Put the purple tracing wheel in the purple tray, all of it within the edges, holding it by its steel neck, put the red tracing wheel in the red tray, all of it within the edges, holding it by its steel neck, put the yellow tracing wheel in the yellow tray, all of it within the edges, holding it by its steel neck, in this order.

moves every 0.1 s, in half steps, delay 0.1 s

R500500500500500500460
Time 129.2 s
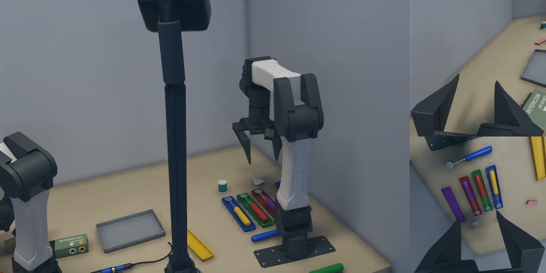C525 R530658535499600499404499473075 L375664521531536588577544454075

R500506504504498498460
R500516512510494498460
R501534524518490493469
R503550536528484491500
R503570546534482491500
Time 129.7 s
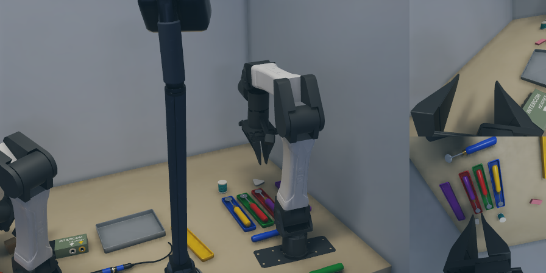C525 R530662538502600506405504470015 L375664521531536588577544454075

R503586548536482491500
R503600542532484491500
R503606532524488493500
R503592518514492496500
R502568506
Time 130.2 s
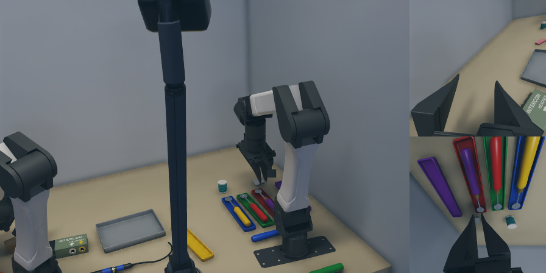C525 R530685548505595531409517462015 L375664521531536588577544454075

R502544500
hold
hold
R502508496500498496500
hold
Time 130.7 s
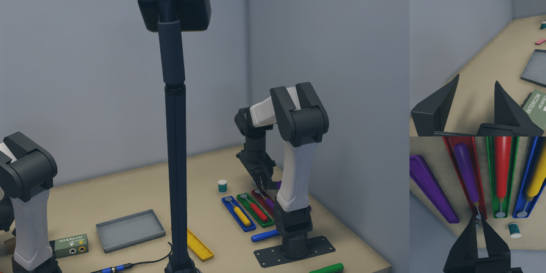C525 R530690549505595532409518462015 L375664521531536588577544454075

hold
hold
R506514504
R510524506500502496500
R510532506
R510532504
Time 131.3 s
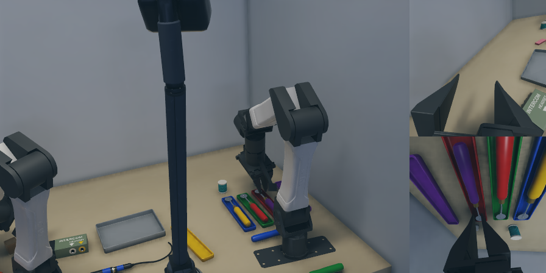C525 R530692549506595532410519461015 L375664521531536588577544454075

R508526502
R506520500
R506514500
hold
hold
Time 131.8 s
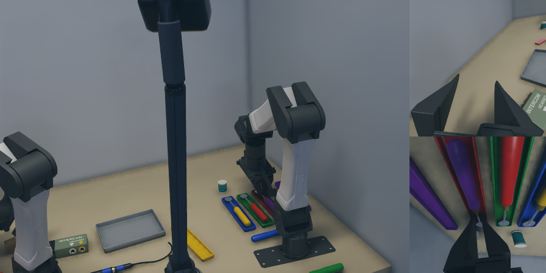C525 R531696550507594532409519462015 L375664521531536588577544454075

hold
hold
R506506498498500498486
hold
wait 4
R504482504500500498500
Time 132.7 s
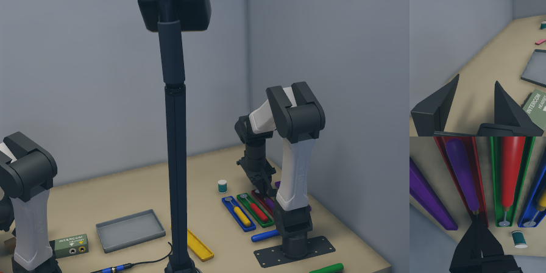C525 R531696550507594532409519462003 L375664521531536588577544454075

R502456508502500498500
R500436510504498500500
R500432510
R500450508
R502472506504500500500
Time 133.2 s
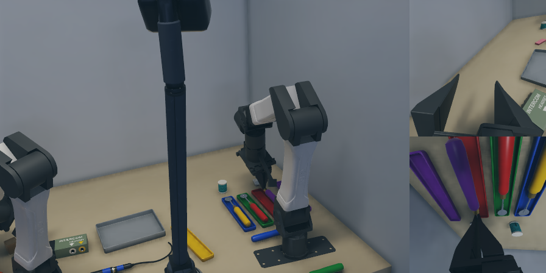C525 R531687550507594532410519462003 L375664521531536588577544454075

hold
hold
hold
R510494514502500500500
R525498523502502502500
R547500535500504502500
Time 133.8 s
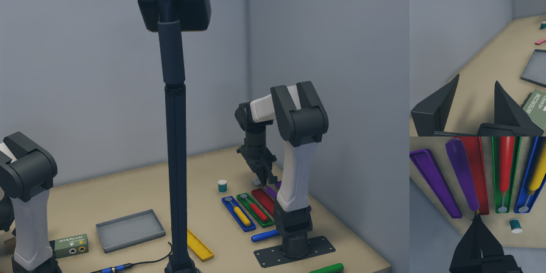C525 R532686551507594532410519462003 L375664521531536588577544454075

R565504544500504502500
R575510548500504502500
R571516542
R553524526500502500500
R530528511498502500500
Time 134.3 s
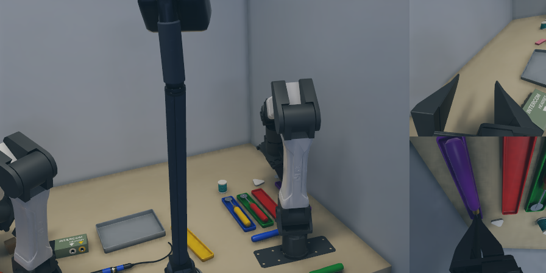C525 R547689558507595531408518465003 L375664521531536588577544454075

R514524504
hold
hold
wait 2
R500516494496498502500
R500524494496496502500
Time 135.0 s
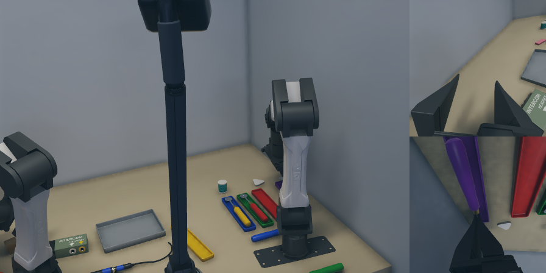C525 R550692559508595531408518466003 L375664521531536588577544454075

R500528494
R500526496
R500520498
R500518500
hold
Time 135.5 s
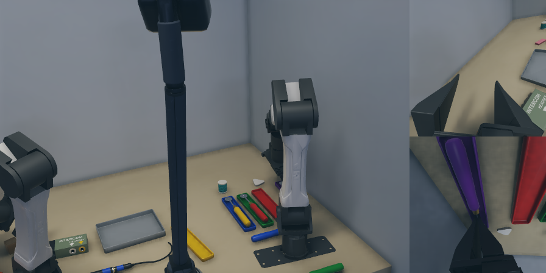C525 R549696558507595530408518465003 L375664521531536588577544454075

hold
hold
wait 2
R500508496498498502510
R500508496498498502506
hold
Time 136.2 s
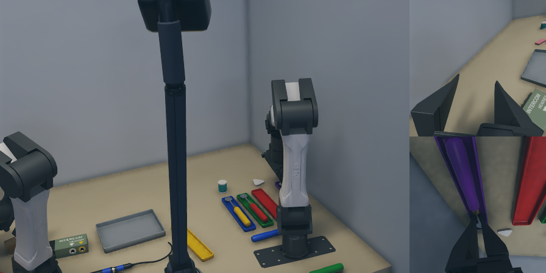C525 R549696559506595530408517465009 L375664521531536588577544454075

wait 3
R496484502502500500500
R488462504504500500500
R472440497504500504500
R450428490504498508500
R429444470502496510500
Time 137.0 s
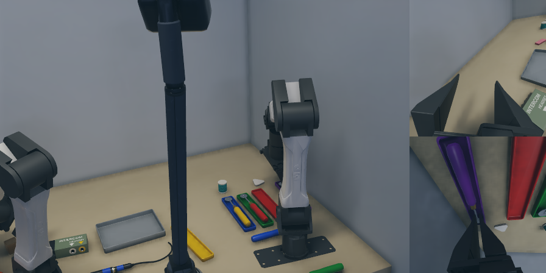C525 R546691557505595529408516465007 L375664521531536588577544454075

R417470453500496512500
R408490449500496514500
R406502449500496516500
R414512451498496514500
R429520456496496512500
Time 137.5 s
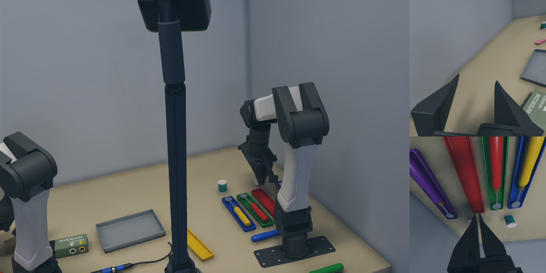C525 R527686549495595531408508461007 L375664521531536588577544454075

R451528469
R471530481498500504500
R486522490498500502500
R494514494
hold
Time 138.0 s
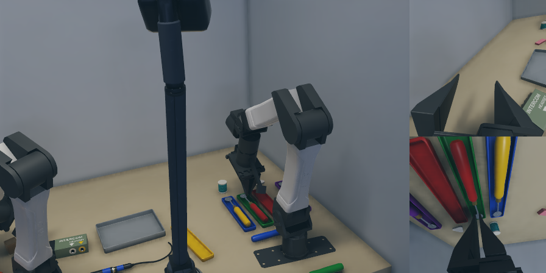C525 R518690544490595530409503460007 L375664521531536588577544454075

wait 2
R504518496498500500507
R508528498498500498500
R506534498
R504532500
R504526500
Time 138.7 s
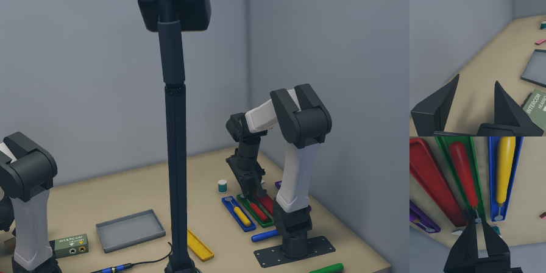C525 R519693544491595529409504460014 L375664521531536588577544454075

R506520500498500500500
hold
R504510498
hold
hold
hold
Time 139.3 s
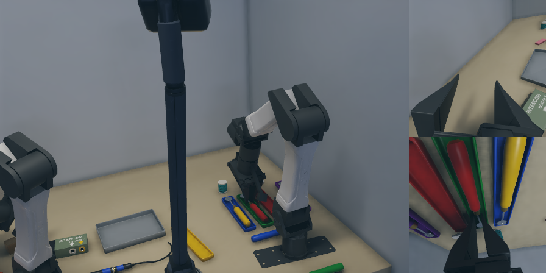C525 R520696544491595529408504460014 L375664521531536588577544454075

R502508498498498500486
hold
hold
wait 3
R500482502502500500500
R496458506504500502500
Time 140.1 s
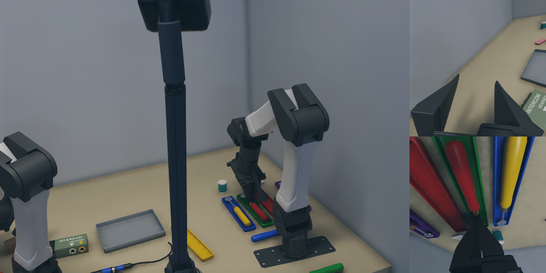C525 R520696544491595529408504460003 L375664521531536588577544454075

R496438508
R496434510
R496450508
hold
hold
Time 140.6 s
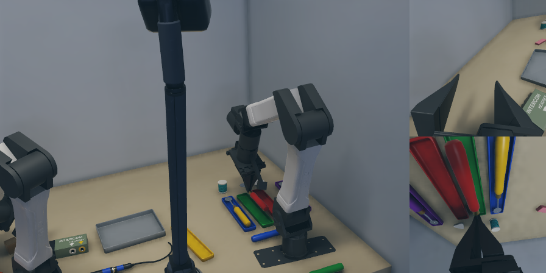C525 R519687545490595530408503460003 L375664521531536588577544454075

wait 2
R512496506500500500500
R530502507498502500500
R550512514496502500500
R561524518494502500500
R550534512
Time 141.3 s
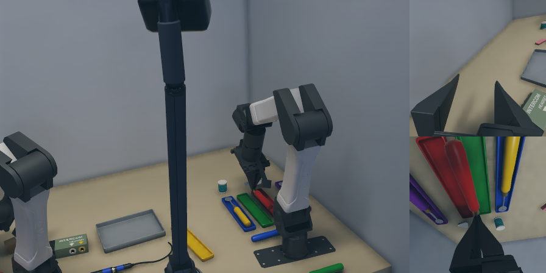C525 R524687546491595530408503461003 L375664521531536588577544454075

R532536505
hold
R504514500498500500500
hold
R502506498
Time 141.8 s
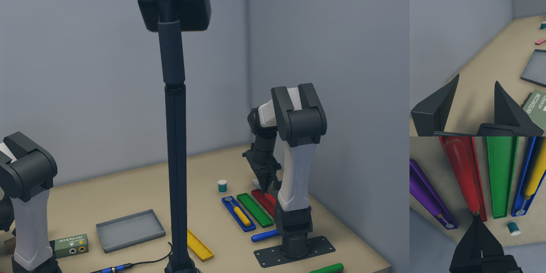C525 R531692548492596528408503462003 L375664521531536588577544454075

hold
hold
R500514496500500502500
R500522496
R500526496500502502500
R500522498
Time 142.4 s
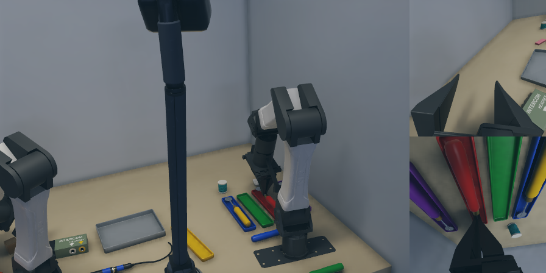C525 R531694548491596528408503462003 L375664521531536588577544454075

R500520498
R500518498
hold
hold
hold
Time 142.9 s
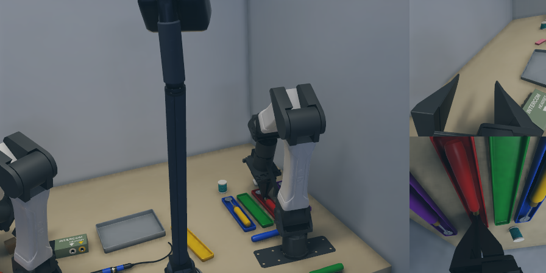C525 R531696548491595529408503462003 L375664521531536588577544454075

hold
hold
R500506496498500502510
R500506496498500502506
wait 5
R498484502500500502500
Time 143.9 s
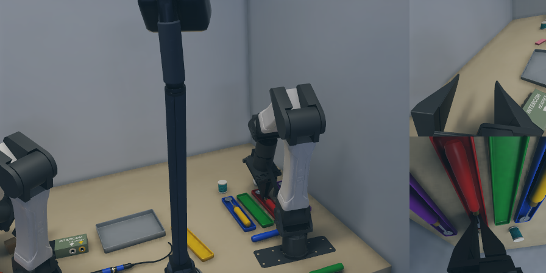C525 R531697548491595529408503462007 L375664521531536588577544454075

R490462506502500504500
R472440501
R450432496502502506500
R421450482498500508500
R407476473494502508500
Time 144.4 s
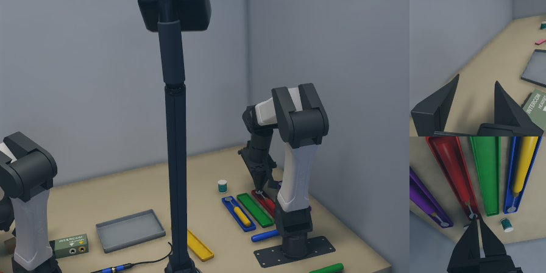C525 R525688547489595528407500462007 L375664521531536588577544454075

R409504465492502508500
R421520466492502506500
R447528480
R472530487
R490524490
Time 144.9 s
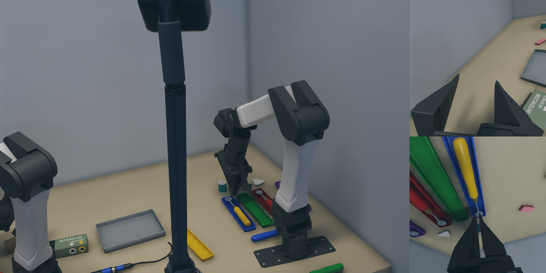C525 R507689541483595524408493462007 L375664521531536588577544454075

hold
hold
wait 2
R506516500498502498507
R510526502500502498500
R510532502
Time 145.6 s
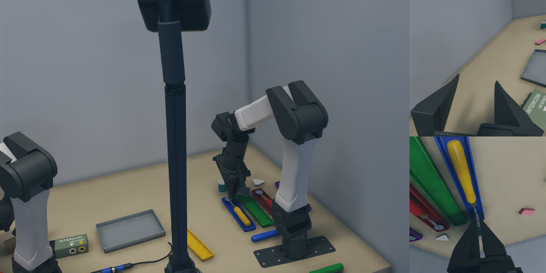C525 R507692541483596524407493463014 L375664521531536588577544454075

R510530502500500498500
R506526502
R504520502
R504514500
hold
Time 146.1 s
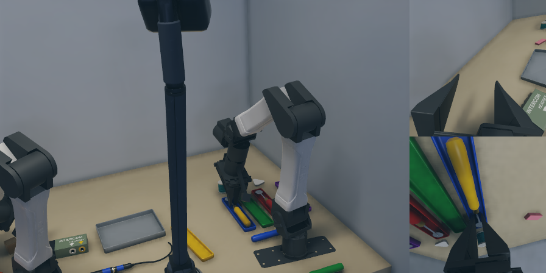C525 R507696541483596524407493463014 L375664521531536588577544454075

hold
hold
hold
R506508500500500498486
hold
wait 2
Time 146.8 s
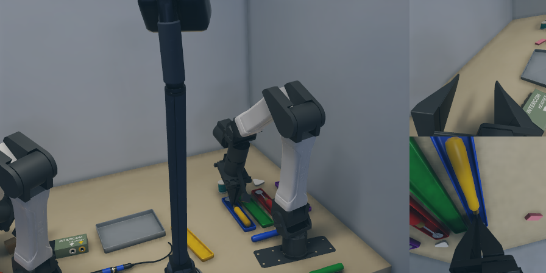C525 R507696541483596524407493463003 L375664521531536588577544454075

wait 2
R502486504502500500500
R500464508
R498444510504500500500
R496434512
R498436510
R500448508
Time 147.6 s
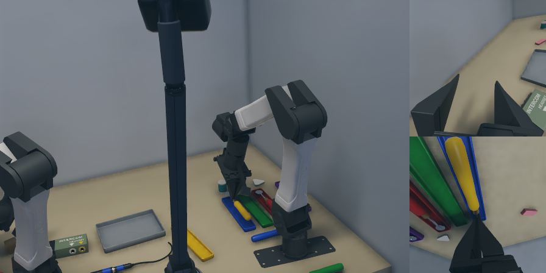C525 R507690541484596524407494463003 L375664521531536588577544454075

R500466504
hold
hold
hold
hold
R490494488502498500500
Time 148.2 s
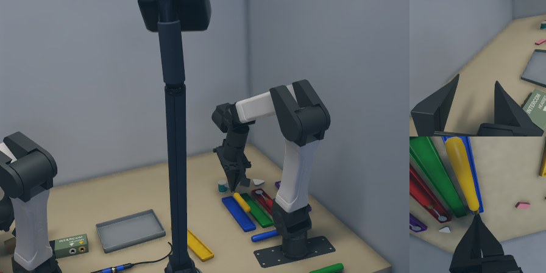C525 R507685541484596524407493463003 L375664521531536588577544454075

R475500471500496500500
R450502449500492500500
R432502434502490500500
R418502426504488500500
R412502427504488502500
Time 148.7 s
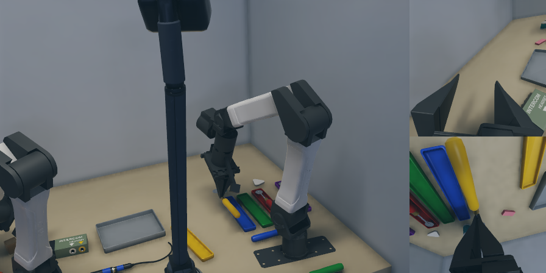C525 R497684532482595524410493457003 L375664521531536588577544454075

R412506423502488502500
R412512425502488502500
R416516429502488502500
R426520436502488502500
R450526451502492500500
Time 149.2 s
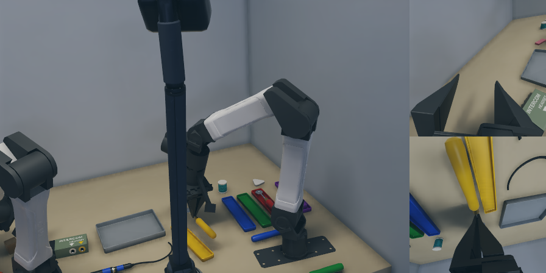C525 R479688515479595522415493447003 L375664521531536588577544454075

R473530469502496498500
R488522484
hold
hold
R504510498
hold
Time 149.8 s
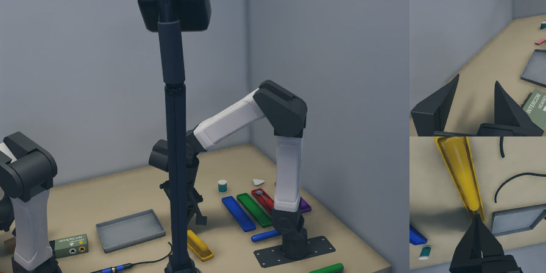C525 R474691509478595522417494445003 L375664521531536588577544454075

hold
hold
R502514504500500498500
R502522508
R504526508
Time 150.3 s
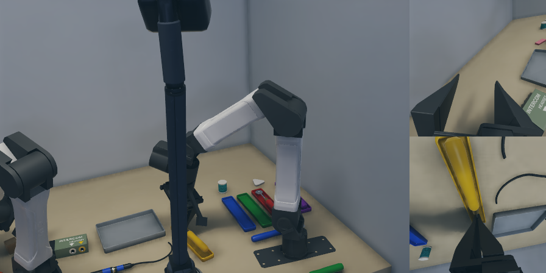C525 R474692509479595522417494445003 L375664521531536588577544454075

R504526506
R504522504
R502518504
hold
hold
